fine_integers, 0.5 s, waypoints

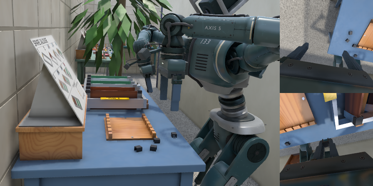R 280 -181 139, -26 2 -97, -2 -100 -1, 18. L 338 362 224, 0 1 -100, 0 -100 -1, 110. Base. Camera 550 1095 417, -17 -96 -22, -99 16 5
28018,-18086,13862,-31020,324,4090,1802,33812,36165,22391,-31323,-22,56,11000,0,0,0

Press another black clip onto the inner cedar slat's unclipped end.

30911,-34518,15845,-31168,78,4018,1,33806,36181,22387,-31309,-24,58,11000,0,0,0
